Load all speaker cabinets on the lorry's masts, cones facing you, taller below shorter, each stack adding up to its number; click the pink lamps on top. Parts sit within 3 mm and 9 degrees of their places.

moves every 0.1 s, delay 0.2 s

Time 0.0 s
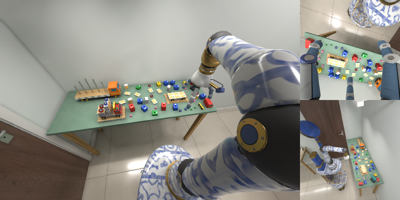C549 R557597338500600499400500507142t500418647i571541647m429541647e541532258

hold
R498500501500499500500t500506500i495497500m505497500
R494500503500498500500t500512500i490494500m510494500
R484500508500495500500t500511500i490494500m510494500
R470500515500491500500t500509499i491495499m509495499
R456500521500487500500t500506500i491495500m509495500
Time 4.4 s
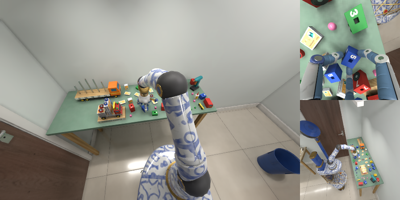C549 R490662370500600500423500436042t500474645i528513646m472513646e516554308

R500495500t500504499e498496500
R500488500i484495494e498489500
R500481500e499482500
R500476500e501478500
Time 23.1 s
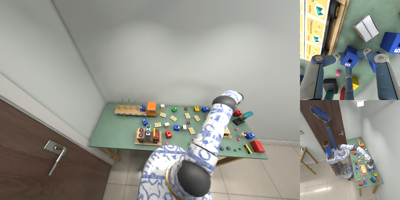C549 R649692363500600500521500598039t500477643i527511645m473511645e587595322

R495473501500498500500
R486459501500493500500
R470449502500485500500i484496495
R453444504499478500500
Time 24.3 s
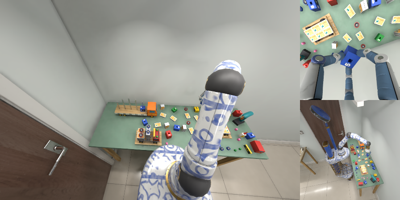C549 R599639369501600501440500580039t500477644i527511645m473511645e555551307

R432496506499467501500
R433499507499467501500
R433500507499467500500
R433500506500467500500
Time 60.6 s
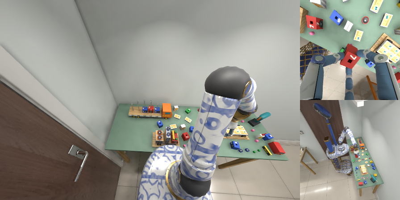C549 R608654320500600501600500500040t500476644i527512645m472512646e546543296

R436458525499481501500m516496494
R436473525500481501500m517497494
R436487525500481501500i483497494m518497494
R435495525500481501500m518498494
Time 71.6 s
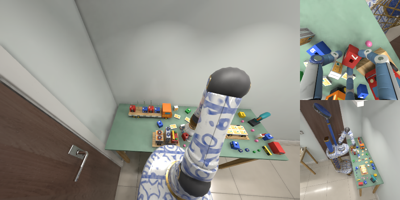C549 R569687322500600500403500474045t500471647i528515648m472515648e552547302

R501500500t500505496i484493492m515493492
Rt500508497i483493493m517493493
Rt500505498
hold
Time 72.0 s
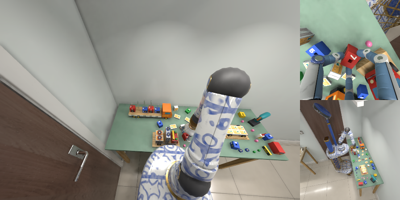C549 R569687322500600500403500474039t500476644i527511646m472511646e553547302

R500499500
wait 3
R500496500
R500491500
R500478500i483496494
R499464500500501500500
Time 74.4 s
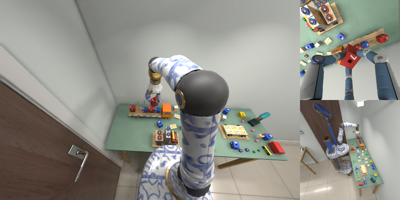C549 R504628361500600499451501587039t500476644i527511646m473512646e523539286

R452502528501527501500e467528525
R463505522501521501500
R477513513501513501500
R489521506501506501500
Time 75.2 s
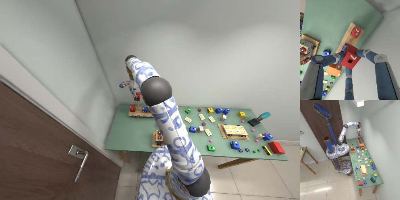C549 R476635378500600500507500600039t500476644i527511646m473512646e504556303

hold
hold
hold
R500501501
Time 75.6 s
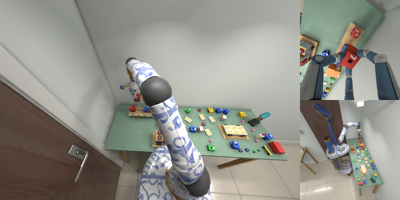C549 R476637378500600501507499600039t500476644i527511646m473512646e504556303

R499503501502500499500t500503499
R499504501
R500505500i482497494
R501505500
R500505500
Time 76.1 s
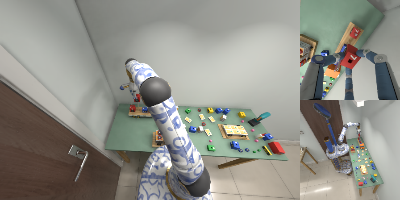C549 R475638378501600502506498600039t500476644i527511646m473512646e503556303

R500505500
R500506500
R501506500
R500505500
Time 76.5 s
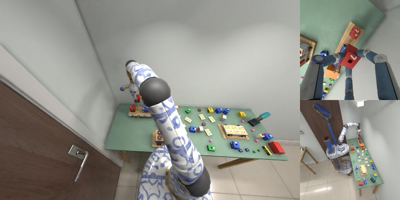C549 R475640379501600502506498600039t500476644i527511646m473512646e503556304

R500505500
R500505500
R500504500
hold
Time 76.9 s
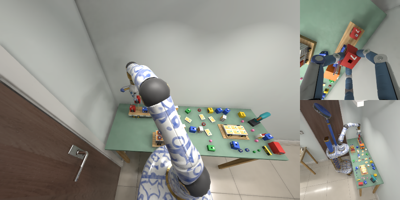C549 R475643378501600502506498600039t500476644i527511646m473512646e503557304

hold
hold
R500502500
R500506500
R500516500m518497494
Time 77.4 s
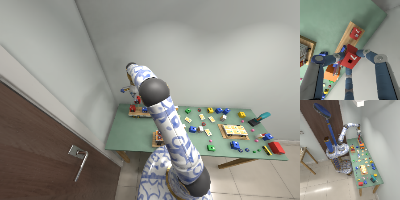C549 R475644379501600502506498600039t500476644i527511646m472512646e502557304

R500527500
R500536499
R500539499t500502499i487496496m513497496
R500537500t500501500i495499499m505499499
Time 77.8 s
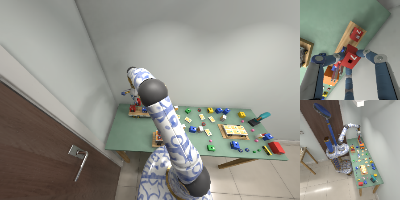C549 R475652379501600502506498600039t500476644i527511646m472512646e501559306

R500532500t500499500i501500500m499500500
R500521500t500499500i501501500m499501500
R500510500i499500500m501500500
R501503500i500501500m501500500
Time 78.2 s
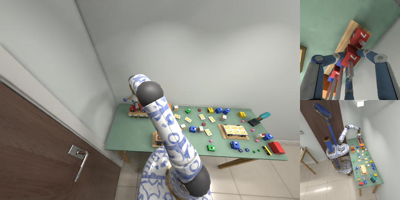C549 R475667378501600502506498600042t500476644i528512646m471512646e499564309

Rt500496500i503502500m498502500
R500500500t500491502i505505500m496505500
Rt500491502i504506500m496506500
Rt500493502i502504500m499504500
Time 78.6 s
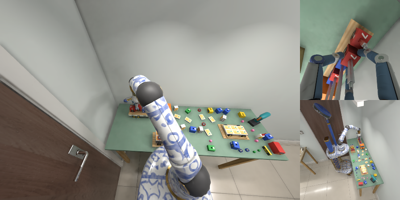C549 R475669378501600502506498600046t500473644i530513646m469513646e499566310

Rt500496501i500502500
hold
Rt500498500
hold
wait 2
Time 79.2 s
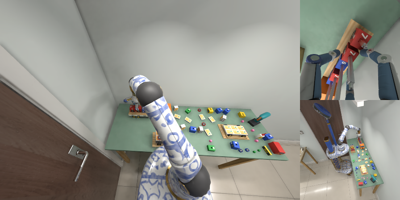C549 R475669378501600502506498600058t500463646i533518646m467518646e499566310

R500496500
R500489500
R501475500
R501462499
R501452499500501500500
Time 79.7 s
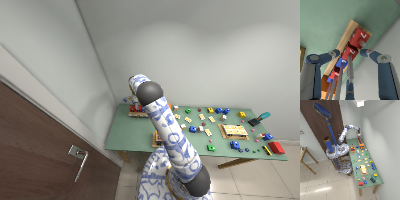C549 R475666378501600502506498600058t500463646i533518646m467518646e499565310

R504450498500502500500t500499500i501501500m499501500
R516460496500507500500
R530474493500513500500
R546487488499519500500e515481483
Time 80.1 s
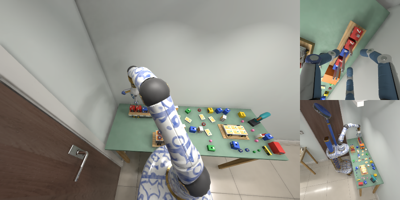C549 R477646378501600503509497600059t500462646i533519646m467519646e503558305

R558495485499525500500
R564499483499528500500
R566500483499528500500
R567500483499529499500
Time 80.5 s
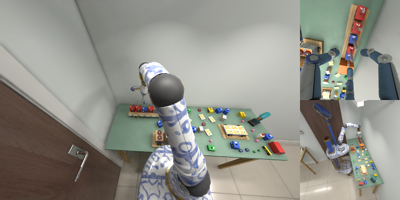C549 R494641373501600502534497594060t500462646i533519646m467519646e510549298

R567500482499529499500
R567500482500528500500
R567500483500528500500
R567500483499529499500
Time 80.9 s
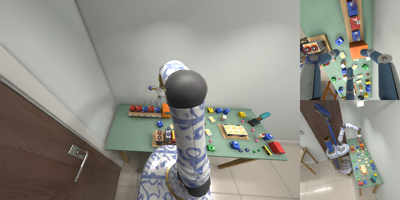C549 R525641365501600501573498568061t500462646i533519646m466519646e519542292

R566500483499529499500
R566499483500528500500
R567499482500528500500e512501506
R567500483499528499500
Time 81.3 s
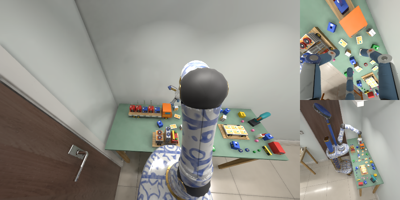C549 R554641357501600500595499532061t500462646i533519646m466519646e528540289

R565500483499528499500
R566500483500529499500
R567500482500529499500
R567500483500528500500
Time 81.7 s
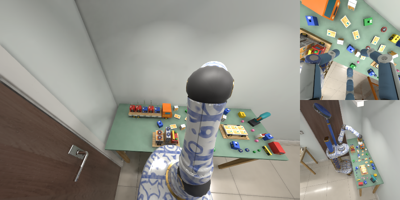C549 R582641349501600499600499490061t500462646i533519646m466519646e534541293

R567500483500528500500
R566500482500528499500
R566500482500529499500
R566500483500528499500
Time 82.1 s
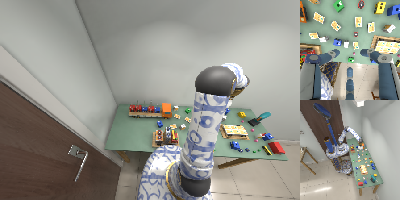C549 R610641342500600499586500450061t500462646i533519646m466519646e544546302

R566502483501528499500
R566510482501528499500
R565521483501528499500
R563537484500527499500
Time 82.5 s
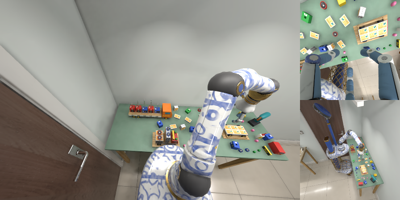C549 R638642334500600499558499419061t500462646i533519646m466519646e561556311

R556548486500524499500e549549506
R540550490501517499500e537543504
R523545495501510499500
R510531498
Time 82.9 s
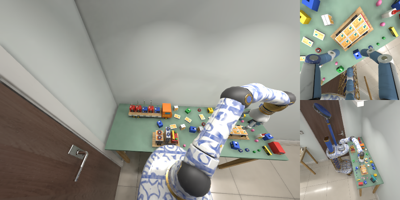C549 R663658327499600498524499403061t500462646i533519646m466519646e583575314

R503516500
R499505501501500499500
R499501501
hold
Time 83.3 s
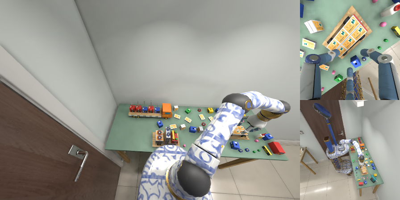C549 R668670326499600499518499402061t500462646i533519646m466519646e590585314

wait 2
B500496500
B500488500
B500479500
B500471499
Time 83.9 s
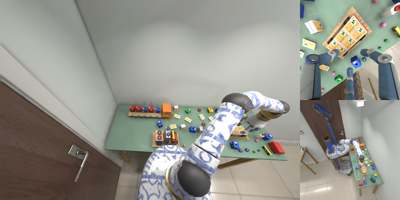C549 R668669326500600500518500402061t500462646i533519646m466519646e591584315

B500464499
B499458499
B499454499
R500500500 B500451499
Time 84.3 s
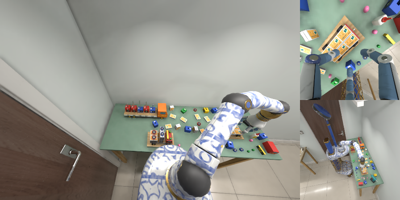C549 R668669326500600500518500402061t500462646i533519646m466519646e590584315

B500449499
B500449499
B499451499
B499456500
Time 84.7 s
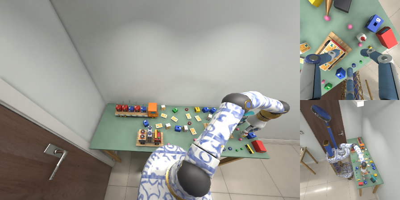C549 R667670326500600500518500402061t500462646i533519646m466519646e590584314

B500460500
B500467499
B500474499
B500482500
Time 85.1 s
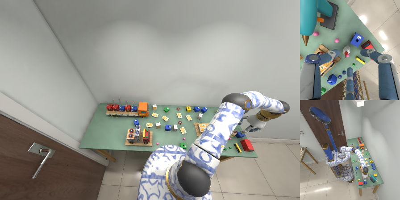C549 R667670326500600500518500402061t500462646i533519646m466519646e590584315

B500490500
hold
hold
hold
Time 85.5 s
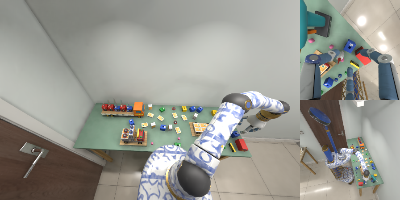C549 R667670326500600500518500402061t500462646i533519646m466519646e590584315

hold
hold
hold
hold
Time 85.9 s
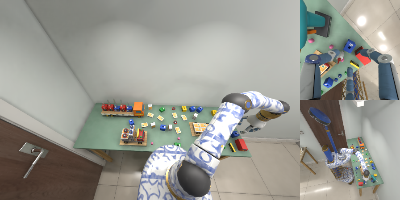C549 R667670326500600500518500402061t500462646i533519646m466519646e590584315

hold
R500502500
R499506501
R499515502
R498523503500499500500
R499530503
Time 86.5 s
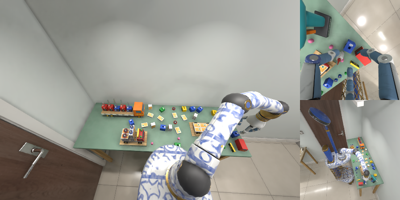C549 R667671326500600500518500402061t500462646i533519646m466519646e590585315

R499534502
R499533501
R500527500t500502500i498499500m502499500
R500517500t500508500i493496500m507496500
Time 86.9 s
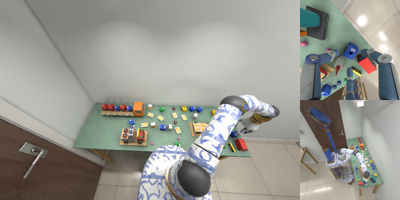C549 R667683327500600500519500402061t500462646i533519646m466519646e592591316

R500510499t500511500i490494500m510494500
Rt500511500i490494500m510494500
R500501500t500499500i499500500m501500500
Rt500500499i494498498m506498498
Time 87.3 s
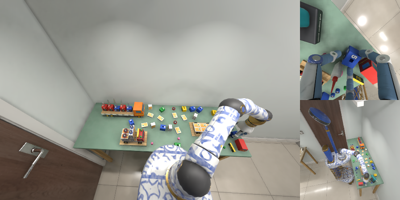C549 R667691327500600500519500402052t500467646i530517646m470517646e593595317

Rt500505497i487495495m512495495
Rt500510496i483492493m517492493
hold
hold
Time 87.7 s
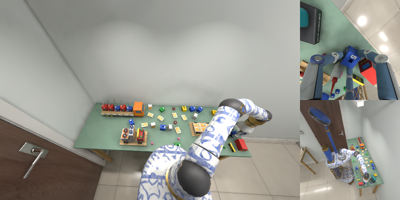C549 R667692327500600500519500402043t500473645i528514646m472514646e593595317

R500497500
R500493500
R500482500
R500468500
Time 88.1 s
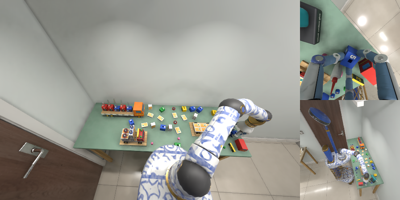C549 R667691327500600500519500402039t500476644i527512646m472512646e593595317

R499454500
R498446500i484495494e489474497
R490443502500496500500e482470498
R478442505500491500500
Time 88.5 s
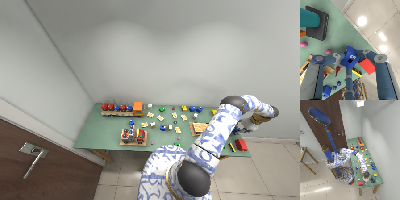C549 R667679327500600500519500402039t500476644i527512646m472512646e591588316

R461444509500485500500
R446450513499479501500
R438464515499476501500i484496494
R434480516499474501500m516495494
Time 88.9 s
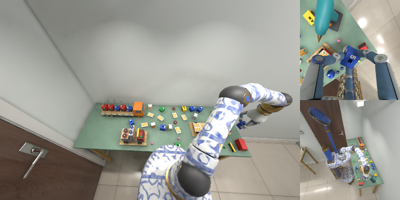C549 R658655330501600501531501405039t500476644i527512646m472512646e579572315

R433492516499474501500
R433497517499474501500e454474487
R433500517499474501500e458478485
R432501517499473501500e462480481
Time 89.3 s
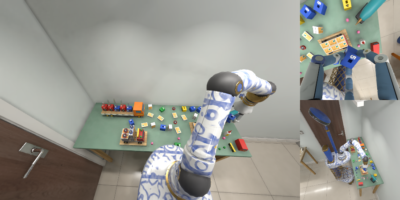C549 R631644336501600500563500422039t500476644i527512646m472512646e558555310

R433500516500474501500m516496494e467482478
R433500516500474501500
R433500516500474500500
R434500516499474500500
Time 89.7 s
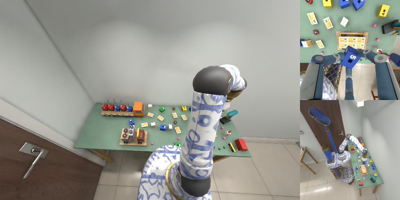C549 R603644343500600500587500451039t500476644i527512646m472512645e541546303

R434500516499474501500
R434500517500474501500
R434500516500475501500
R434500516500475501500
